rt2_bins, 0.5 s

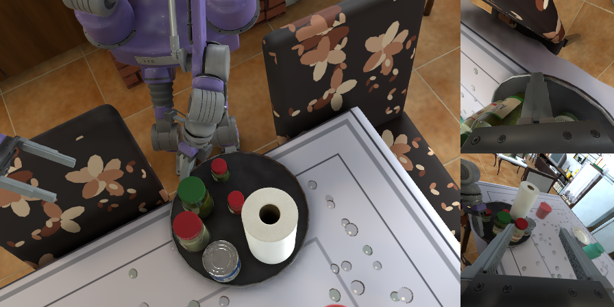R 508 -157 344, 32 88 -35, 90 -17 40, 80. L 406 25 42, 30 -37 -88, -74 49 -46, 0. Camera 849 217 1133, -41 -6 -91, 7 99 -10

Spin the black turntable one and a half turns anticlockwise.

0 128 128 128 128 128 128 0 130 126 127 129 129 134 255
